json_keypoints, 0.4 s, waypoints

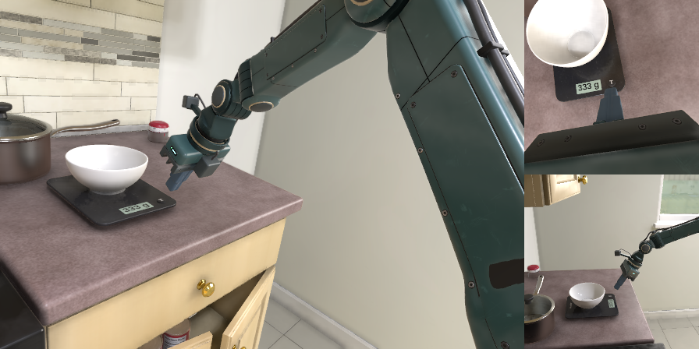R 604 -216 984, 53 1 -85, 2 -100 0, 0. Camera 120 191 1255, 54 -77 -34, -77 -62 18
{"arm": {"points": [540.4, -217.0, 1086.0, 603.9, -205.6, 984.4, 604.3, -225.6, 984.3]}}

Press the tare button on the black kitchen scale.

{"arm": {"points": [571.0, -215.9, 1065.8, 634.5, -204.4, 964.2, 634.9, -224.6, 964.2]}}
